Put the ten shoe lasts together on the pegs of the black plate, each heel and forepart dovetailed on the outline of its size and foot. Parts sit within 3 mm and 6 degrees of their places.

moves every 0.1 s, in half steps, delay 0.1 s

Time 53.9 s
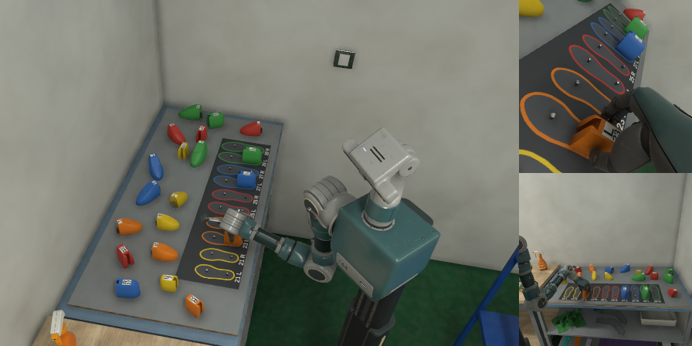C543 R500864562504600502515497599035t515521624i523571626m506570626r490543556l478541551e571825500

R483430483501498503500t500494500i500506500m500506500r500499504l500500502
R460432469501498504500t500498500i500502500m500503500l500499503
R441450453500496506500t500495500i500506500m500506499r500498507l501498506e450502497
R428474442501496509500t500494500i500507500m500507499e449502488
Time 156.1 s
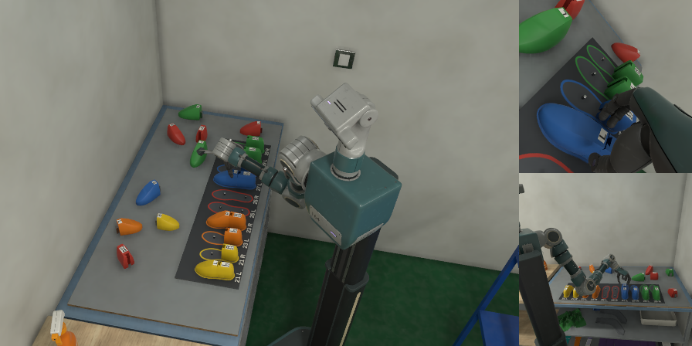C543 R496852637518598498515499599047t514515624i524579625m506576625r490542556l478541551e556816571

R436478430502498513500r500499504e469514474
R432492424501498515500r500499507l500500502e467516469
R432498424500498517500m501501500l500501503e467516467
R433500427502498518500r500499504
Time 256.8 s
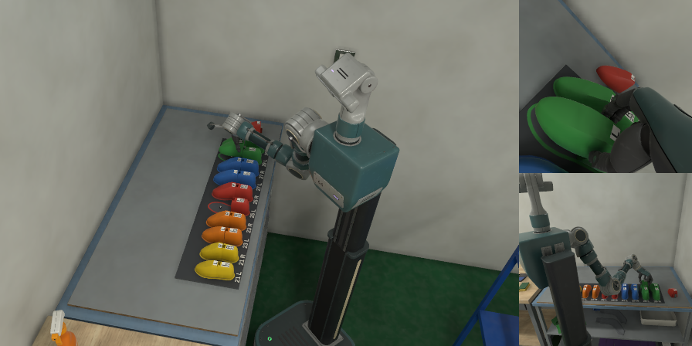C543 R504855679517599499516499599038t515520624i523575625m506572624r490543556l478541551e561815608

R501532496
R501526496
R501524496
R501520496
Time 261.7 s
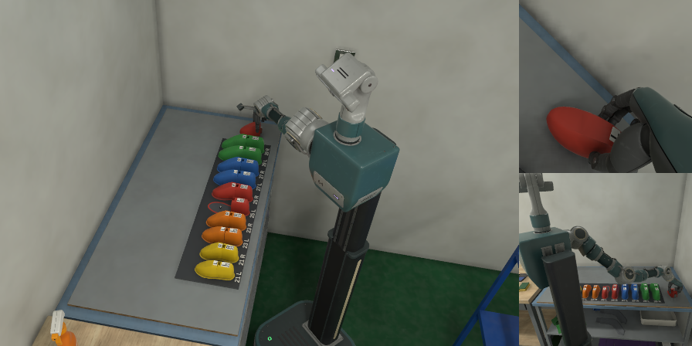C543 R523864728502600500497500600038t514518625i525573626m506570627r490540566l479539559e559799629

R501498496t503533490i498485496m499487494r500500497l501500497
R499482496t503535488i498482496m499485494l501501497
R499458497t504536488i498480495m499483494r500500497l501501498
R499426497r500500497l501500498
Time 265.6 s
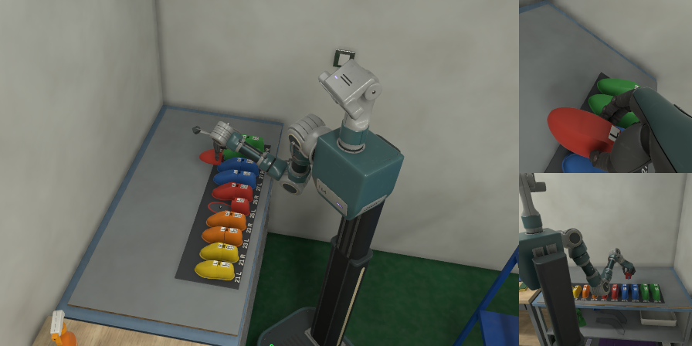C543 R482843648493600502516500599036t515521624i524573625m507570625r490543556l478542551e555819591

B523557499
B523557499
B522555499
B520551499
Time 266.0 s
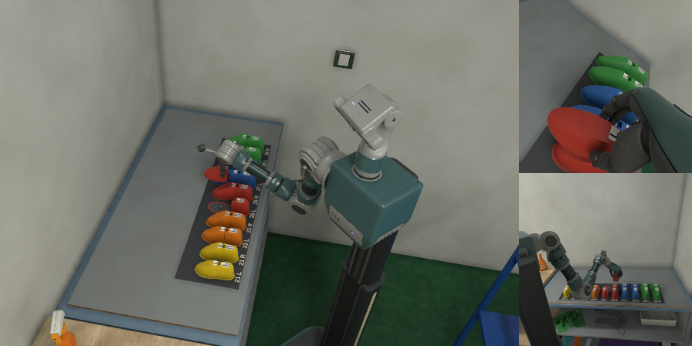C543 R489843621493600502517499599036t515521624i524573625m507570625r490543556l478542551e561819566

B517543499
B513533499
B509522499
B504510500
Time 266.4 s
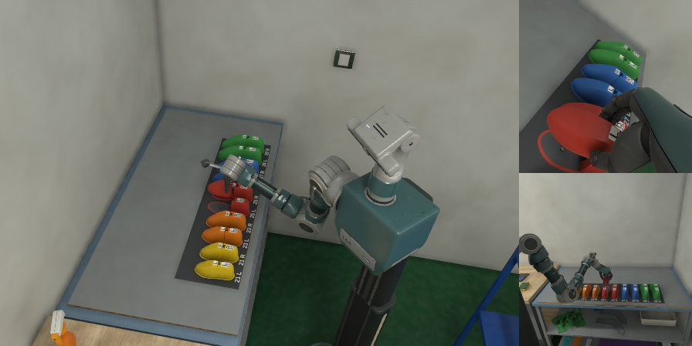C543 R494843603493600502517499599036t515521624i524573625m507570625r490543556l478542551e566819546

hold
hold
hold
R505494493
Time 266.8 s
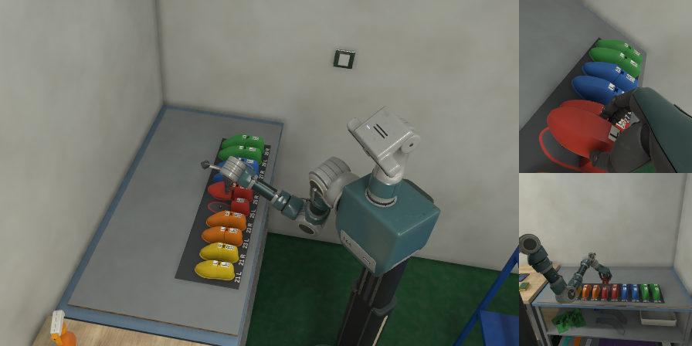C543 R493844603493600502517500599036t515521624i524573625m507570625r490543556l478542551e566819543

hold
hold
hold
hold
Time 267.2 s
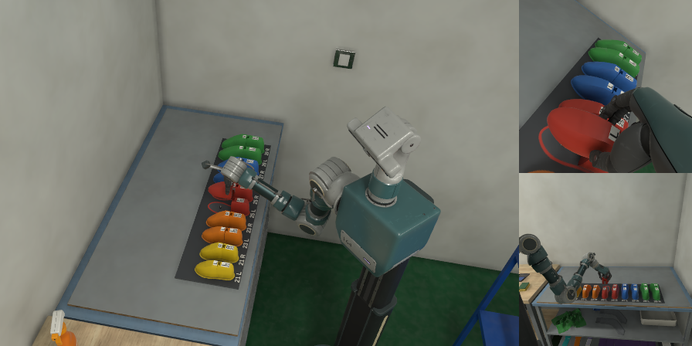C543 R494843602493600502517499599036t515521624i524573625m507570625r490543556l478542551e567819543

hold
R499510496
R498520493503498499500
R498522493
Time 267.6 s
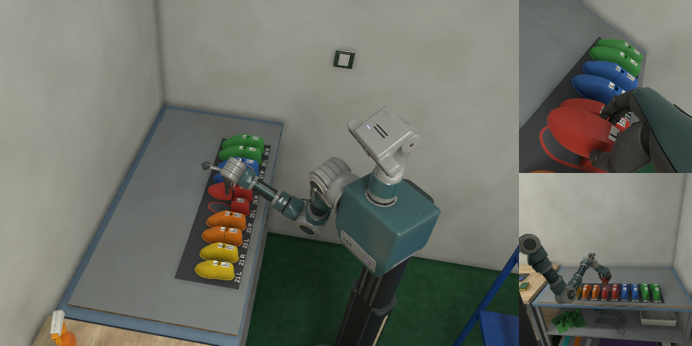C543 R494845602493600502517499599036t515521624i524573625m507570625r490543556l478542551e567819542

R499516496
R501516496
R503514499
hold
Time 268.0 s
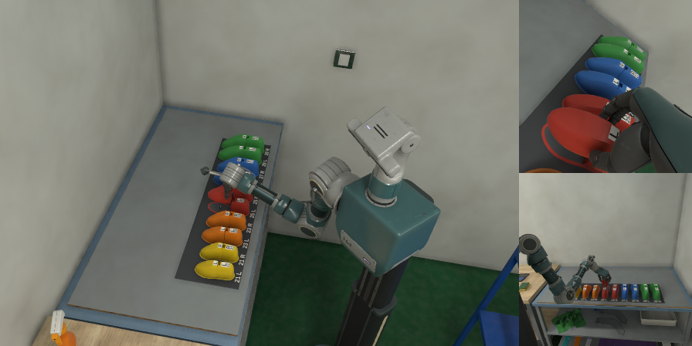C543 R493849602493600503516498599036t515521624i524573625m507570625r490543556l478542551e568820541

R501500498
hold
hold
R503514497
R503526497
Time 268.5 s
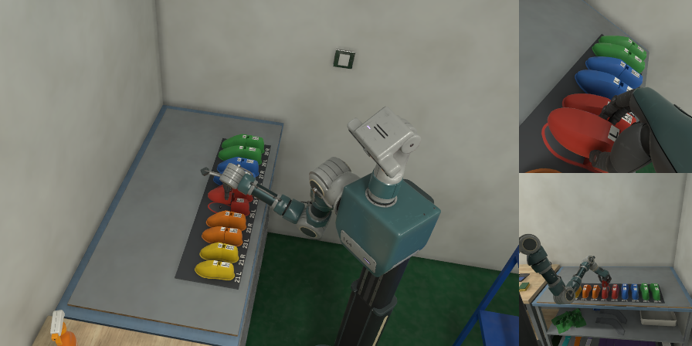C543 R493850602493600503516498599036t515521624i524573625m507570625r490543556l478542551e568820541

R503534497
R503536497
R503536497
R501534496
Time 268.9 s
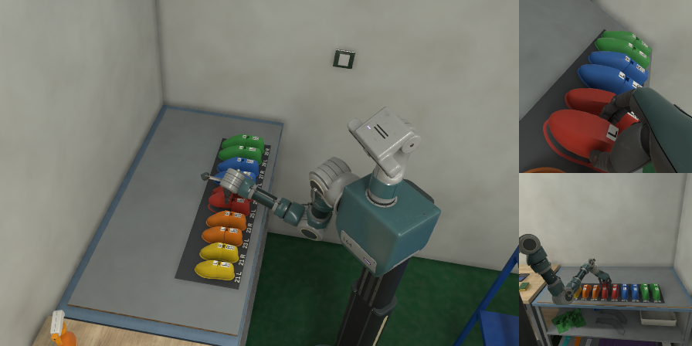C543 R494856602493600503516498599036t515521624i524572625m507570625r490543556l478542551e568820539

R501530496
R503526497e504500501
R503524499
R503520499
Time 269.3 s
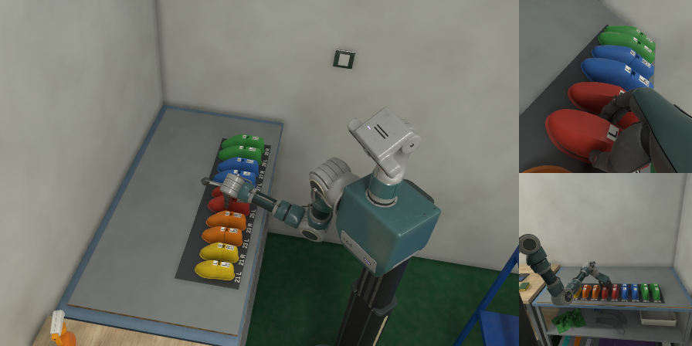C543 R494862602493600503516498599036t515520624i524572625m507570625r490543556l478542551e569821538

R501514496
hold
hold
Rt503528492i499486497m499487496
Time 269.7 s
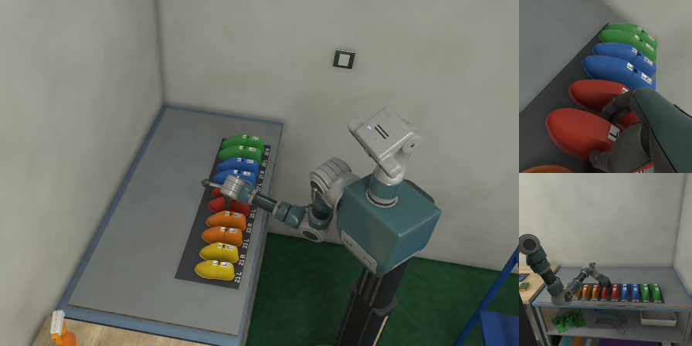C543 R494863602493600503516498599036t515521624i524572625m507570625r490543556l478542551e569821538

R501504498t501510498i500495499m499495499
Rt500499500i500501500m500501500
R501498496t500499500
R501478496t500499500i500502500m501502500
R501452496t500498500i500502500m500502500
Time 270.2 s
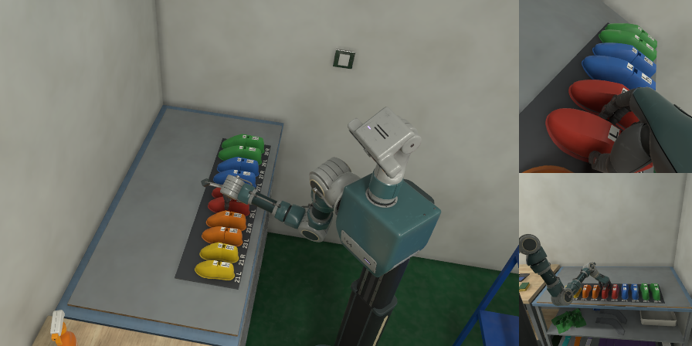C543 R494863602493600503516498599040t514518624i524574626m507572626r490543556l478542551e569821538

R501428498t500495500i500505500m500505500r500499501l500499501
R501416498t500498500i499503500m500504500r500499502
R503412499t500494500i499507500m500508500r500498506l500499504e488488527
R505414498t501490500i500511500m499511500r500499504l500499504e490488528
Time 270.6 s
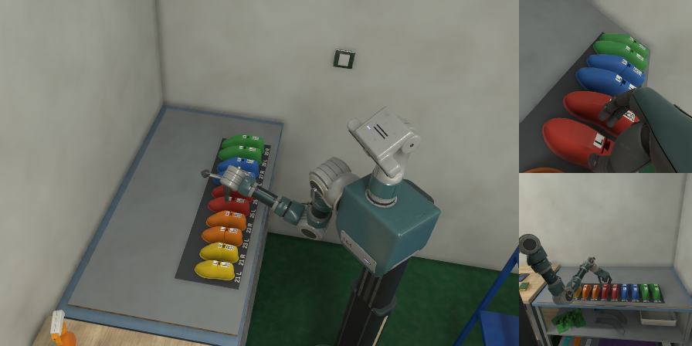C543 R494850602493600503516498599047t514515624i524578626m507576626r490542556l478541551e568820540

R521424495t501485500i500515500m499515500r500498507l501499506e501492522
R539436493t500486500i500514500m500514500r500499505l501499504
R546462491t500491500i500508500l501499504
R541488492r500500502l500500502
